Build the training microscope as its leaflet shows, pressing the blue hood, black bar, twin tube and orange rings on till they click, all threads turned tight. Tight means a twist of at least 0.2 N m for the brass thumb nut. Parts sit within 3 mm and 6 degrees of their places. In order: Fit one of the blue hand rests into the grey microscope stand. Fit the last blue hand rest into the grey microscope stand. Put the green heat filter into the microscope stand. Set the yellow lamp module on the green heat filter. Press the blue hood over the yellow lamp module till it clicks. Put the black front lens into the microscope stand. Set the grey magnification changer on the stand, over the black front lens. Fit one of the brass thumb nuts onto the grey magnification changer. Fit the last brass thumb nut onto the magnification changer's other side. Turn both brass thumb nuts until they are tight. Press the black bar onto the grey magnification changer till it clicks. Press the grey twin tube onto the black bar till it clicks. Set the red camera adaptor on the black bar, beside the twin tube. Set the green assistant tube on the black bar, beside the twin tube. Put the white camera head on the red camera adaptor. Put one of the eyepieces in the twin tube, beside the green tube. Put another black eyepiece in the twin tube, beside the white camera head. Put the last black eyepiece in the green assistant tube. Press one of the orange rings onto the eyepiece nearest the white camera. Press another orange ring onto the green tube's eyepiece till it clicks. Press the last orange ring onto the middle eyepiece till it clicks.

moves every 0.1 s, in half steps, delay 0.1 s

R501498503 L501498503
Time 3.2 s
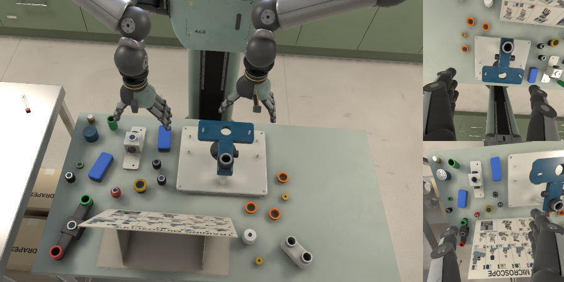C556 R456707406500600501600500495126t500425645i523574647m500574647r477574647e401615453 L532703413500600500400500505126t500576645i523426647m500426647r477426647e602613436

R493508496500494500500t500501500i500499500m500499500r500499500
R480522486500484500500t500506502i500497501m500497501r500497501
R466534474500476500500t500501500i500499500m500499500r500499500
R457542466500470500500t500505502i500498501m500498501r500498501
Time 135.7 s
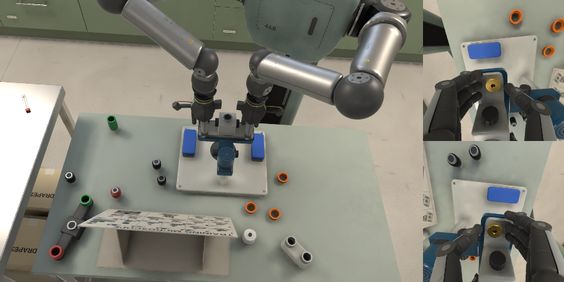C556 R502746428499600500487500599040t500471645i523528647m500528647r477528647e443638453 L541745425500600500479500402039t500529645i523472647m500472647r477472647e583640376

hold
hold
hold
hold
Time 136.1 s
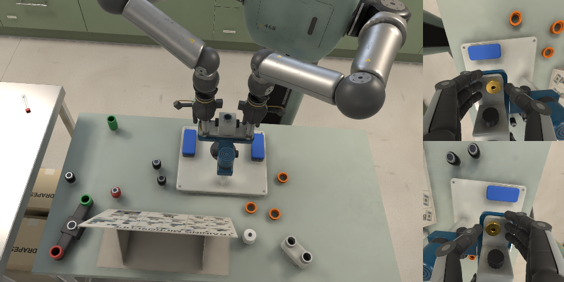C556 R501747428500600500487500599040t500471645i523528647m500528647r477528647e443639453 L540745425500600500479500402040t500529645i523472647m500472647r477472647e583640376

hold
R523498502 L520500496
R539498508 L535500497
R530498526 L533498518
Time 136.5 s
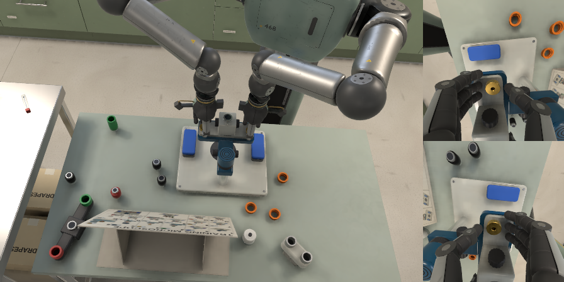C556 R504747429500600500487500599040t500471645i523528647m500528647r477528647e445639449 L543745425500600500479500402040t500529645i523472647m500472647r477472647e586640375

R507498541 L521498539
R479500521 L489500528
R461500492 L459500507
R453498492 L451498509
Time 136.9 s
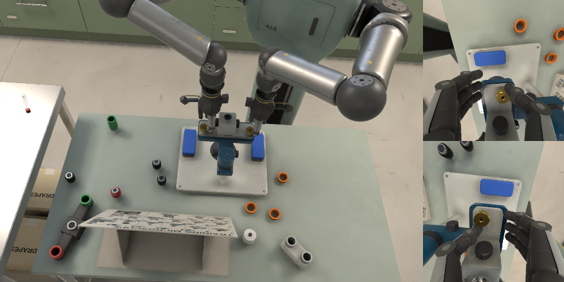C556 R504746433500600499486501599041t500469645i523528647m500528647r477528647e442639454 L545746429500600499479499402041t500531645i523472647m500472647r477472647e581641377

R450500507 L453498524t500497499
R470500492t500504499e489496519 L470500503t500495499e487496509
R504498469e516492477 L493498470
R549496473 L535498459t500498500
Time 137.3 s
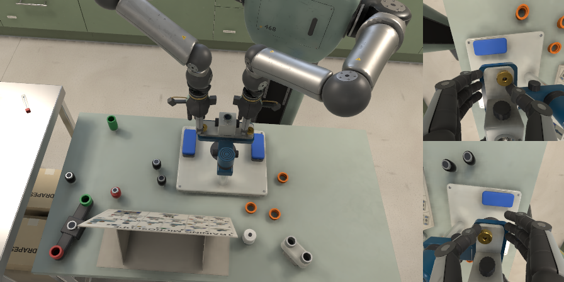C556 R496747430500600500487500599041t500470645i523528647m500528647r477528647e440638457 L536745429500600500479500402040t500530645i523472647m500472647r477472647e579640379

R574498498 L570500474
R550498529t500500501 L559498511t500501500
R511498546t500499500 L526498542t500501500
R476500526t500499500 L483498534
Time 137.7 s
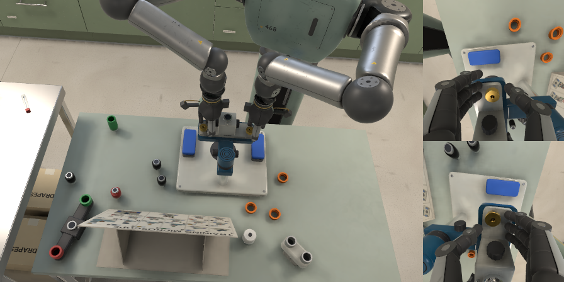C556 R507746431499600500487500599040t500470645i523528647m500528647r477528647e445639450 L547745426499600500479500402040t500529645i523472647m500472647r477472647e584641376

R458500495 L455498509
R451500492 L449500509
R451500505t500504500 L456500523t500496499
R473498491t500505499e489494519 L472498502t500494499
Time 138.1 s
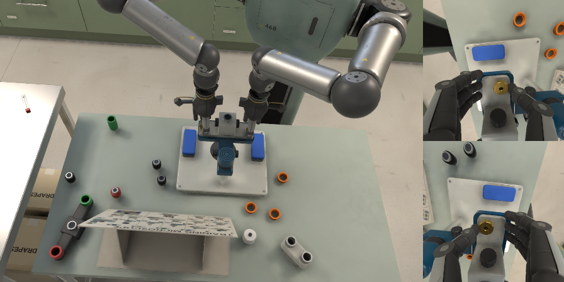C556 R499747432500600500487500599044t500466645i523528647m500528647r477528647e439640459 L539746430500600500479500402044t500534645i523472647m500472647r477472647e577642379

R507496468t500505499e517492475 L493498468
R549498473t500502500e530498448 L535498459t500498500
R572500497e541504440 L570500476
R552500530t500499500e519502469 L559500511t500501500
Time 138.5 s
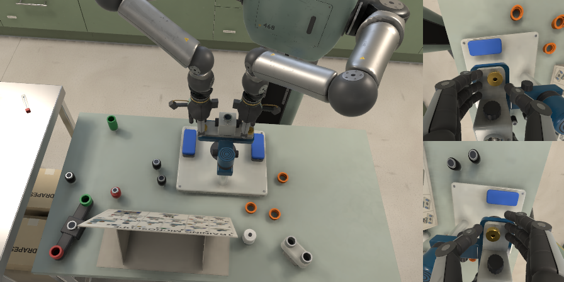C556 R502747428500600500487500599039t500471645i523528647m500528647r477528647e445639450 L541745425500600500479500402039t500529645i523472647m500472647r477472647e585641375

R513498546 L527498540
R476498526 L484496532
R458498495 L455498509e472496515
R451500492 L450500511
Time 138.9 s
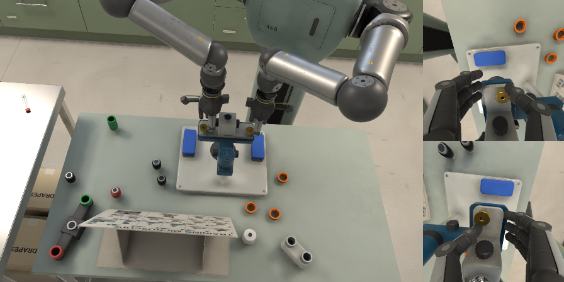C556 R504746433500600499486501599042t500468645i523528647m500528647r477528647e443639454 L545745429500600499479499402042t500532645i523472647m500472647r477472647e581641377

R451500505t500504500 L454500522t500496500
R475500492 L471500499t500494500
R507498468t500505499 L495498469
R547498472t500502500 L537498460t500498500
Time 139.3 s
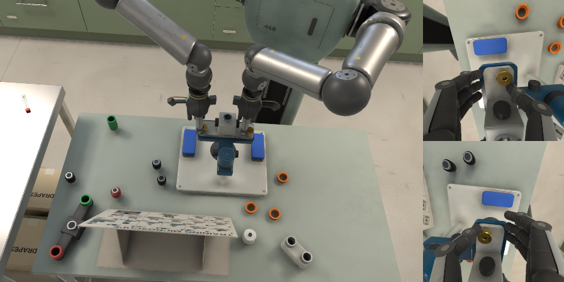C556 R496747430500600500487500599041t500470645i523528647m500528647r477528647e440639457 L536745429500600500479500402041t500530645i523472647m500472647r477472647e579641378

R572498497 L570500476
R552498530t500499500e522500468 L556498512t500501500
R512498548e495498506 L525498541
R476498526e477500529 L484498532
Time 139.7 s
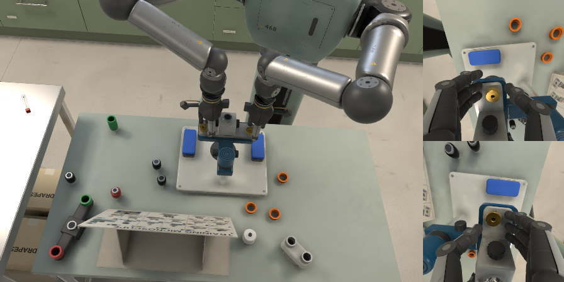C556 R507746431499600500486500599040t500471645i523528647m500528647r477528647e445639450 L547745427499600500479500402040t500529645i523472647m500472647r477472647e584641376

R459500493e474500534 L458498508
R451500492e469498545 L451500509
R451500505t500503500e469500550 L454500522t500496499
R473500491t500505499e489500517 L470498501t500494499
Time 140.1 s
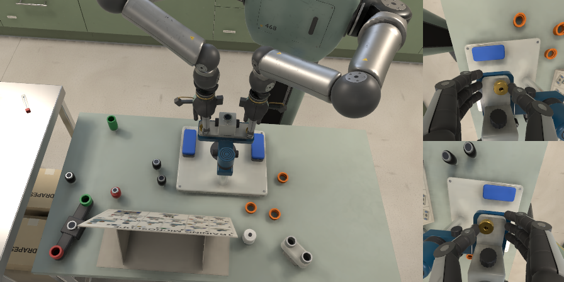C556 R499746432500600500487500599044t500466645i523528647m500528647r477528647e439639459 L539746430500600500479500402044t500534646i523472647m500472647r477472647e577641379

R506498470t500505499e510498480 L493498470
R547496472t500502500e532498449 L535498459t500498500
R572498497e541502440 L570500476
R553498528e523502467 L559498511t500501500
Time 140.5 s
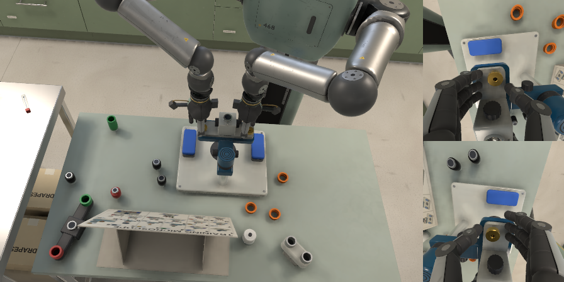C556 R502746428500600500487500599039t500471645i523528647m500528647r477528647e445639450 L541745425500600500479500402039t500529645i523472647m500472647r477472647e585641375

R511498546 L526498542
R476500526 L484498532
R458500495 L456498508
R450500493 L449498509
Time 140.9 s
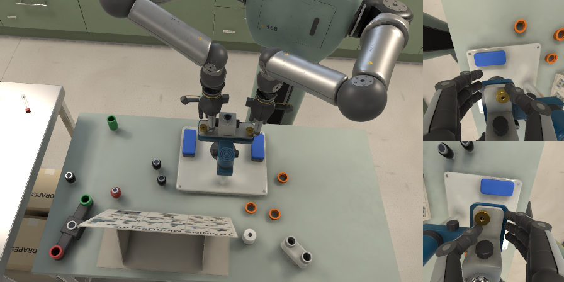C556 R504746433500600499486501599041t500469646i523528647m500528647r477528647e443639454 L545745429500600499479499402042t500532645i523472647m500472647r477472647e581641377

R451500505t500503499 L454500522t500496499e464500520
R475500492 L472500502t500494499e487496509
R506498470t500504499 L493498470
R547496472t500502500 L535498459t500499500
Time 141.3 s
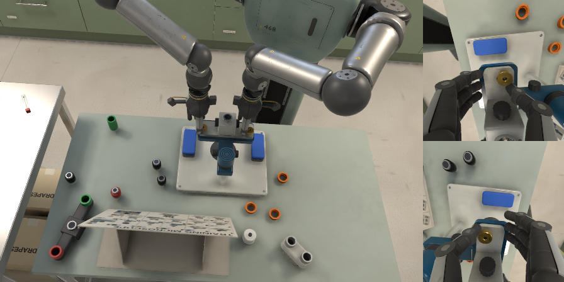C556 R496747430500600500487500599041t500470645i523528647m500528647r477528647e440639457 L536745429500600500479500402040t500530645i523472647m500472647r477472647e579640379

R572498497t500501500 L570500474
R552498530e522500468 L559498511
R511498546e495498506 L526498542
R476500526e477500529 L484498532
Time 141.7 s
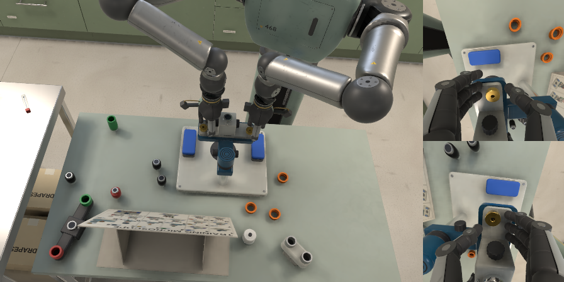C556 R507746431499600500486500599040t500471645i523528647m500528647r477528647e445639450 L547745427499600500479500402040t500529645i523472647m500472647r477472647e584641376

R458500495e474500536 L456498508
R451500492e473498542 L449498509
R449500504502502501500 L449498522
R473500491 L470500501t500495499
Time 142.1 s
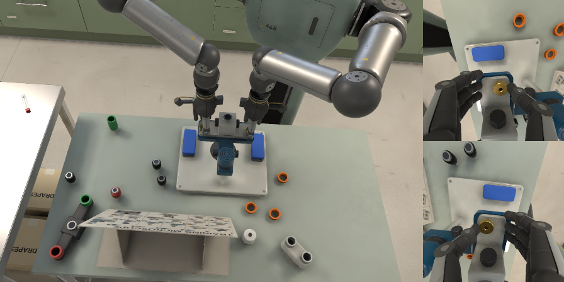C556 R499746432500600500487500599044t500467646i523528647m500528647r477528647e439639459 L539745430500600500479500402044t500534645i523472647m500472647r477472647e577641380

R502498468t500504499 L490498471
R527496471t500501500 L517498466t500498500
R538498490 L536500480
R528498502 L528500493
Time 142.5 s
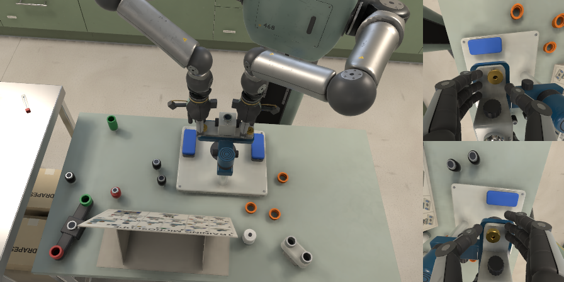C556 R499746428500600500487500599040t500471645i523528647m500528647r477528647e442639454 L538745426500600500479500402040t500529645i523472647m500472647r477472647e582641377

R511498505 L510498503
hold
Lt500501500
hold
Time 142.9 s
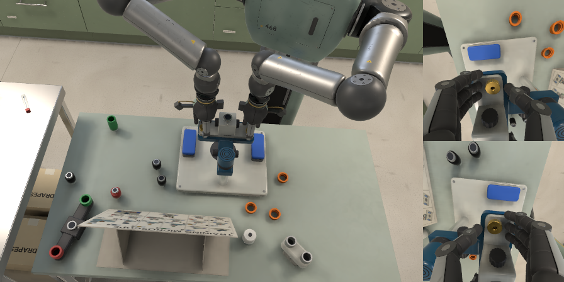C556 R502746428500600500487500599040t500470645i523528647m500528647r477528647e443639453 L540745425500600500479500402039t500529645i523472647m500472647r477472647e583641376

hold
hold
R504498502
hold
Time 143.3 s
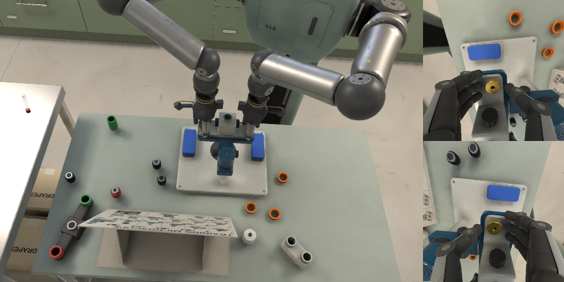C556 R502747428500600500487500599040t500470645i523528647m500528647r477528647e443639453 L541745425500600500479500402040t500530645i523472647m500472647r477472647e583641376

R504498502
hold
R504498502
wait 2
R502498501500478500500t500504500i500496500m500497500r500496500 L502498501500492500500t500496500i500503500m500504500r500503500
